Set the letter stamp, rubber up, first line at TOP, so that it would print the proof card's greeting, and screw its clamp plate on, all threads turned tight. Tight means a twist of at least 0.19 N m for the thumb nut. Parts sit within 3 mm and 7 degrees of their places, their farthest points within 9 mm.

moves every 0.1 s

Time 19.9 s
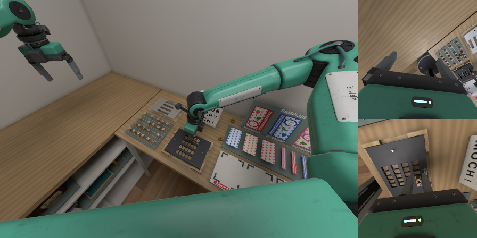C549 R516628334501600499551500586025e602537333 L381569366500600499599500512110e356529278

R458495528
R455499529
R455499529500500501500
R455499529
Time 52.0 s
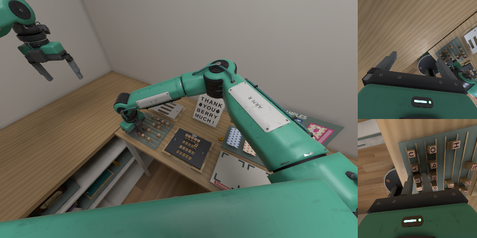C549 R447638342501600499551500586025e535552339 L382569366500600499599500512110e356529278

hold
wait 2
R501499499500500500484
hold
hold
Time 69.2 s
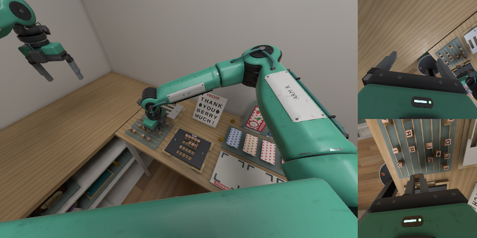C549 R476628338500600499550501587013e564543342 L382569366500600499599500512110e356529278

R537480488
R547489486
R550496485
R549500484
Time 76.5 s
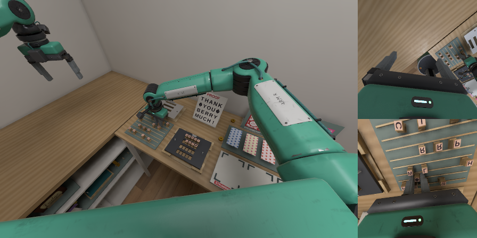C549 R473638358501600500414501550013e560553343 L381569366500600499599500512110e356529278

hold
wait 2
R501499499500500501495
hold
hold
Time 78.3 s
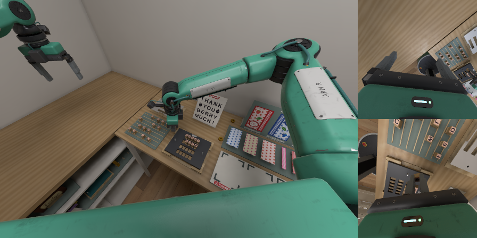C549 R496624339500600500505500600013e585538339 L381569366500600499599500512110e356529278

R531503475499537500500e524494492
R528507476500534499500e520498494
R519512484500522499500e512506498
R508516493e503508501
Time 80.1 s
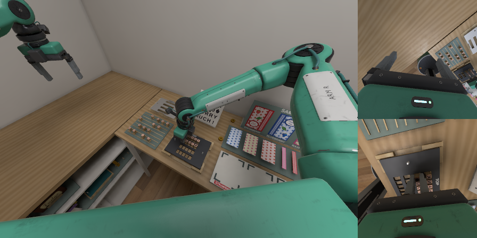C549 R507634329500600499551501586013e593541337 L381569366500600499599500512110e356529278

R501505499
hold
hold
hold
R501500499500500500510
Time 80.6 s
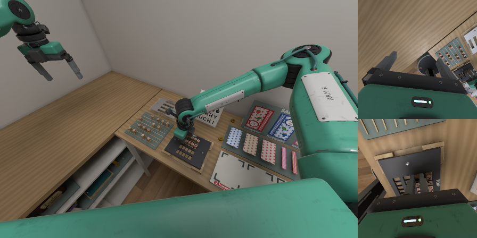C549 R507635329500600499551501586013e592542338 L381569366500600499599500512110e356529278

R501500499500500500508
hold
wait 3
R501492499500499500504
R500485501500498500500
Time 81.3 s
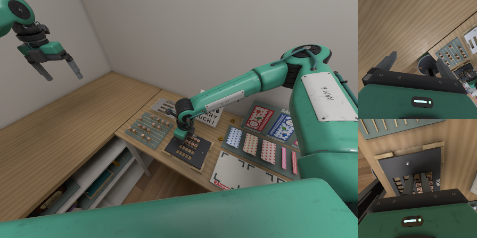C549 R507634329500600499550501586022e592541337 L381569366500600499599500512110e356529278

R491482508500489500500
R481483517500478500500
R470488527500470500500
R463495533500465500500
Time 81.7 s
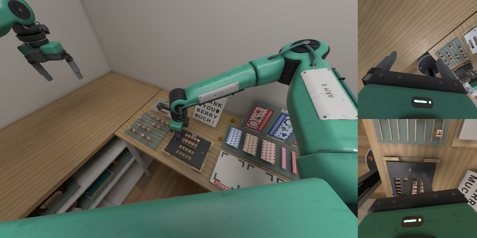C549 R499627337501600499524501597025e586539339 L381569366500600499599500512110e356529278

R460499536500462500500e462508509
R460499536500462501500e462508507
R461499535500462501500
R461499535500462500500
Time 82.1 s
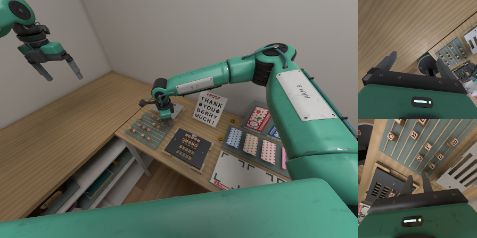C549 R482627353501600499468502595025e570543342 L381569366500600499599500512110e356529278

R461499535501462501500
R462501535501463501500
R467508530501466501500
R474515523501471500500
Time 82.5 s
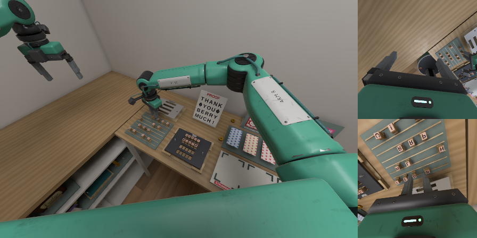C549 R466629368501600499423501564025e553550342 L382569366500600499599500512110e356529278

R486519514501482500500
R496519505501493501500
R501515501
R502510499
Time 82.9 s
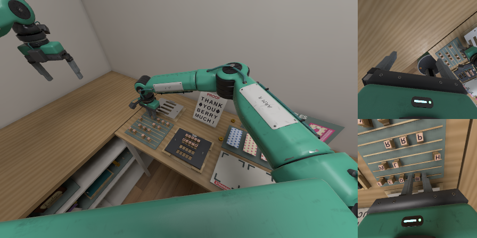C549 R462637371500600499414501551025e547556342 L382569366500600499599500512110e356529278

R501504499500500500500
hold
hold
hold
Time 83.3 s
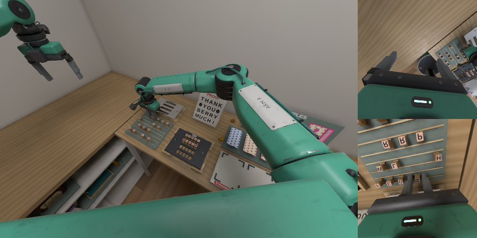C549 R462638371500600499414501551025e547557342 L382569366500600499599500512110e356529278

R502499499500500500484
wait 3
R501499499500500500495
hold
hold
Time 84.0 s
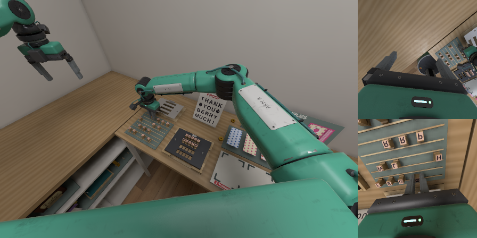C549 R462638371501600499414501551013e546557342 L382569366500600499599500512110e356529278

R501493499
R501485498501501500500
R503473496501505500500
R508466492500511500500
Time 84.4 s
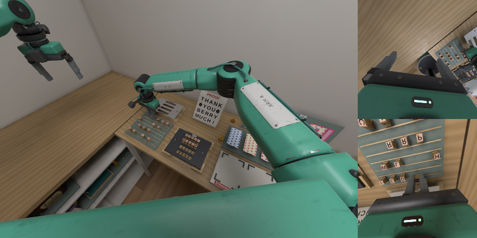C549 R462632371501600500415501553013e548553342 L382569366500600499599500512110e356529278

R520470481500519500500
R531480470500526500500e533479502
R538491463500529500500e539480500
R540497461499529500500
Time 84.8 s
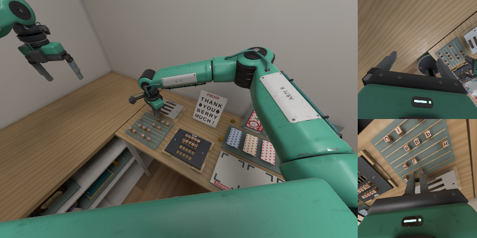C549 R473623360500600500439500579013e562544342 L382569366500600499599500512110e356529278

R540500460499529500500
R539500461499529500500
R539500461500529500500
R539500460500530500500
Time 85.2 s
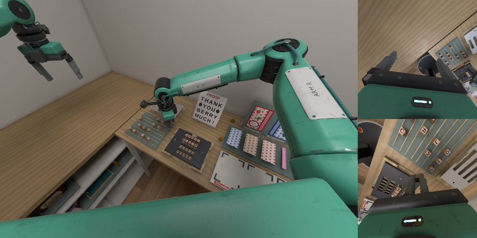C549 R489623343500600500478500598013e578538340 L381569366500600499599500512110e356529278

R539500460499530500500
R540501461499529500500e532493491
R540501461500529500500e531494490
R538501462500528500500e530496489
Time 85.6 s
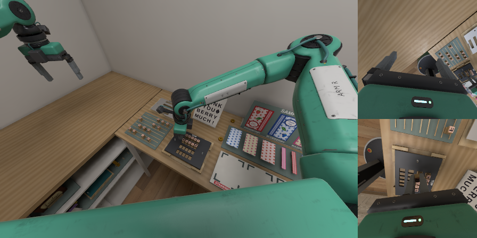C549 R506624326500600500522500597013e593535336 L381569366500600499599500512110e356529278

R534505466499525500500e526500490
R527508473499521499500
R516513484500513499500
R507517493
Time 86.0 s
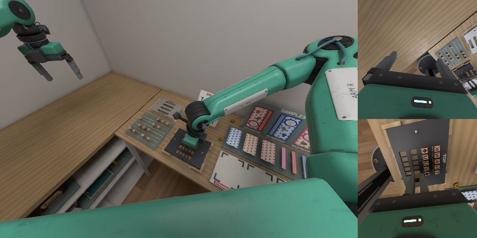C549 R517627315500600500550500586013e601536333 L381569366500600499599500512110e356529278

R502514498
R500509500
R501504499
R501501499
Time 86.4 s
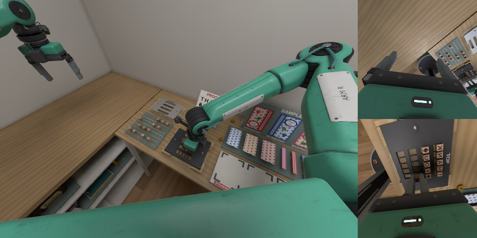C549 R517631315501600499551500586013e600539334 L381569366500600499599500512110e356529278

hold
hold
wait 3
R501502499
R501504499
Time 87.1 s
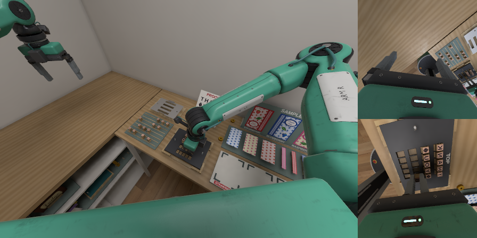C549 R517632315501600499551500586013e600540334 L381569366500600499599500512110e356529278

R501504499
R501503499
R501504499
R501505499
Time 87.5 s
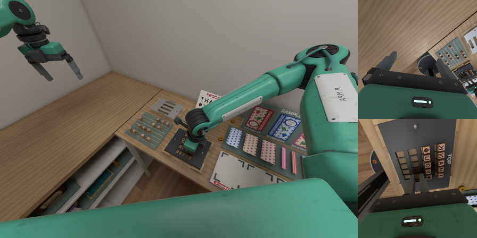C549 R517633315501600499550500586013e600541335 L381569366500600499599500512110e356529278

R500504499
hold
hold
R501500499500500501510
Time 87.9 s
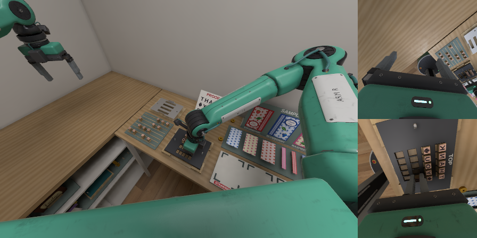C549 R517635315501600499551500586013e600542335 L381569366500600499599500512110e356529278

R501500499500500501508
R501499499
hold
hold
hold
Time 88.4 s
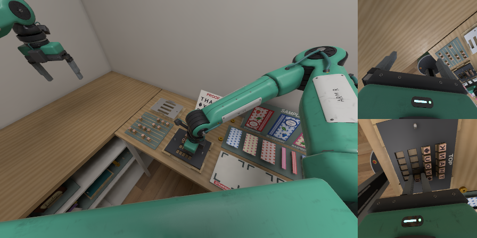C549 R517635315500600499551501586021e600542335 L381569366500600499599500512110e356529278

R501493499500500500504
R499486501
R492483509
R483484520e488489503
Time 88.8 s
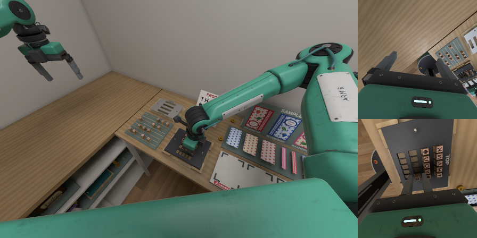C549 R516630317500600499551501586025e600539334 L381569366500600499599500512110e356529278

R474489531e479492506
R468495538
R466498540
R466499540
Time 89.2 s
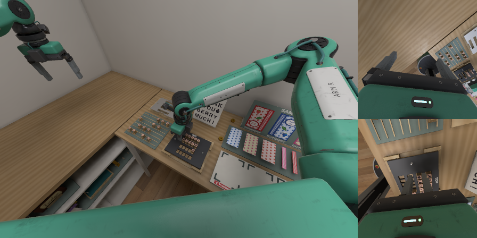C549 R503627332500600499551501586025e589537338 L381569366500600499599500512110e356529278

R466499540
R466499541
R466500541e464507507
R467502539
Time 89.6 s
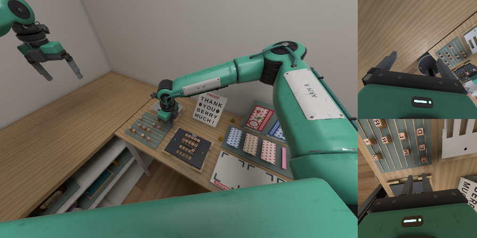C549 R487627350500600499551501586025e575541341 L381569366500600499599500512110e356529278

R472507533
R479515525
R489519515
R497519505
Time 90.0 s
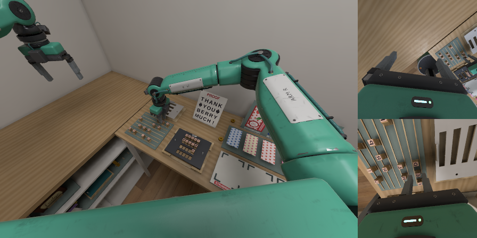C549 R478633362500600499551501586025e564547342 L382569366500600499599500512110e356529278

R501514500
R501510499
hold
R501501499
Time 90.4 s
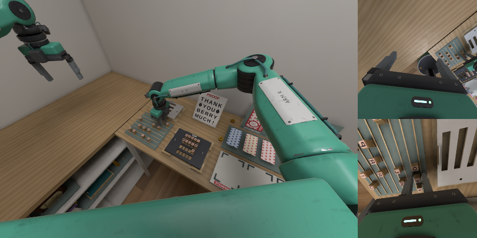C549 R478638362500600499551501586025e563550343 L381569366500600499599500512110e356529278

hold
hold
R502499499500500500484
hold
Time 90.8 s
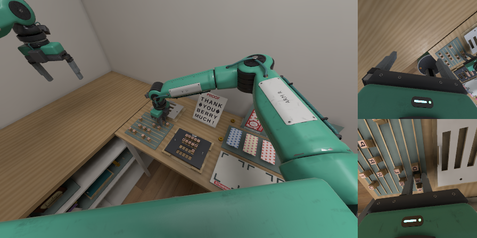C549 R478638362500600499551501586014e563550343 L381569366500600499599500512110e356529278

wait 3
R501499499500500500495
hold
hold
R501492499
R501484499
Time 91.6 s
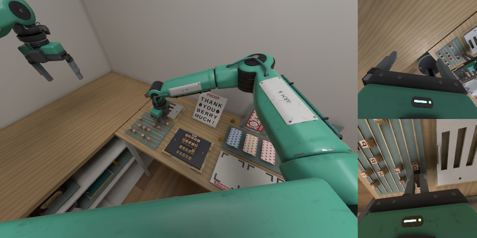C549 R478636362500600499550500586013e563550343 L381569366500600499599500512110e356529278

R503473496
R508467490
R519472478
R529483465
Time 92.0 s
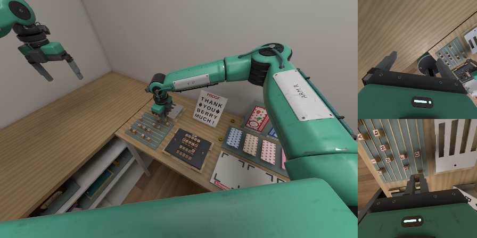C549 R483625355500600500551500586013e570542342 L382569366500600499599500512110e356529278

R534492458e533485494
R535497456
R535500456
R535500456
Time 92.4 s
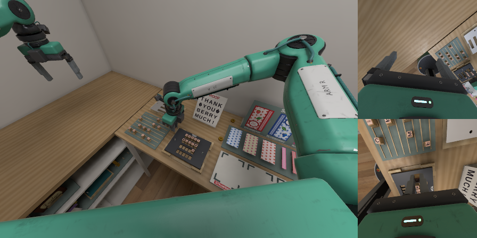C549 R497623337500600500551500586013e584536339 L381569366500600499599500512110e356529278

R536501456
R536501457
R532504461e522498492
R526508468
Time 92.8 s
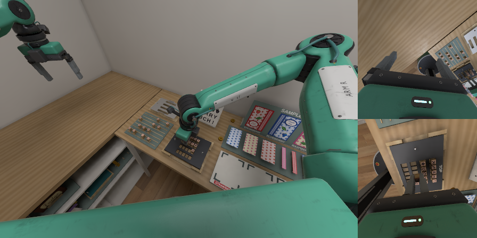C549 R511624320500600500551500586013e596535335 L381569366500600499599500512110e356529278

R515514481
R506517492
R502515498
R501510499
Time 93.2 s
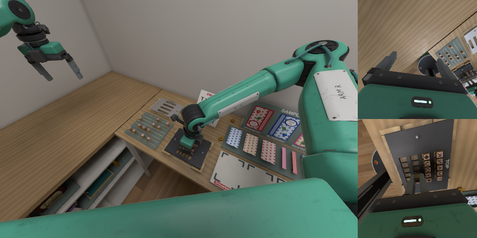C549 R514631317500600499551501586013e597538335 L381569366500600499599500512110e356529278

R501504499
hold
hold
hold
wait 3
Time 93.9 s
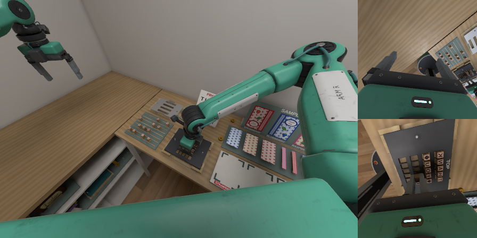C549 R514631317500600499551501586013e597539335 L381569366500600499599500512110e356529278

R501502499
R501504499
R501504499
R501503499
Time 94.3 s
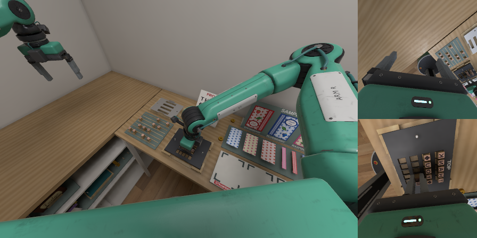C549 R514633317500600499551501586013e597540336 L381569366500600499599500512110e356529278

R501504499
R501505499
hold
hold
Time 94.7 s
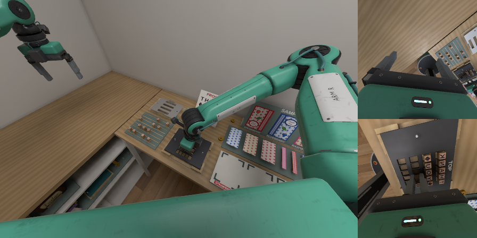C549 R514635317500600499551501586013e597542336 L381569366500600499599500512110e356529278

hold
R501500499500500500510
R501500499500500500508
hold
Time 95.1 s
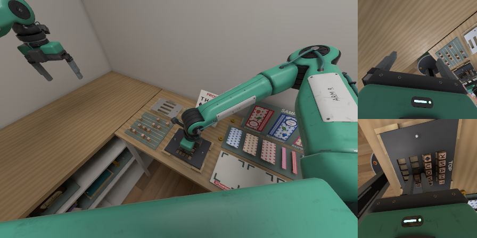C549 R514635317500600499551501586021e597542336 L381569366500600499599500512110e356529278

hold
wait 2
R501493499500500500504
R499486500
R489482506
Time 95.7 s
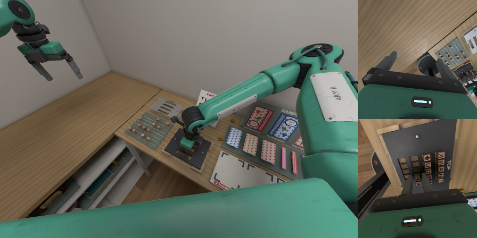C549 R514632317500600499550501586025e597540336 L381569366500600499599500512110e356529278

R477482513e481488505
R464488519e468493509
R456495524e461502511
R453499526e458506510
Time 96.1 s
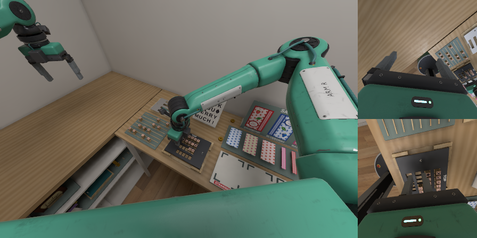C549 R499628325501600499551501586025e584538339 L381569366500600499599500512110e356529278

R453498526e457506508
R453498525e457507506
R453499525
R454500525
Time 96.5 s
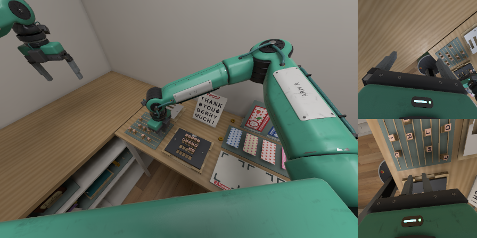C549 R478627336501600498551501586025e566540342 L381569366500600499599500512110e356529278

R455501525
R461507522
R470515517
R484519510
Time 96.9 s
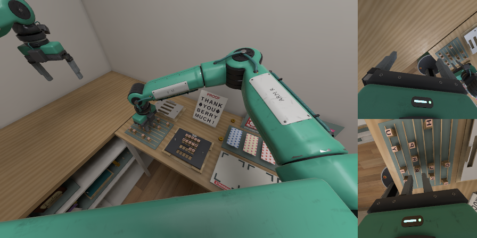C549 R461631346501600498551501586025e550546342 L382569366500600499599500512110e356529278

R496519503
R501515500
R502509500
R501504500
